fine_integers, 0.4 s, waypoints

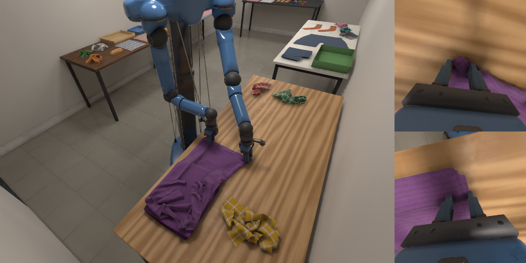R 402 -64 823, 0 0 -100, -47 88 0, 36. L 645 57 821, 19 10 -98, 47 -88 0, 42. Base. Camera 1205 -570 1798, -65 33 -68, 48 88 -4
40202,-6416,82288,-7588,30471,11,3577,64523,5723,82057,-29830,-7449,-3191,4172,0,0,0

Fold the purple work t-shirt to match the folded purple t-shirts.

40222,-6437,82126,-7593,30469,9,3577,64553,5586,81962,-29835,-7443,-3190,4176,-3,1,1
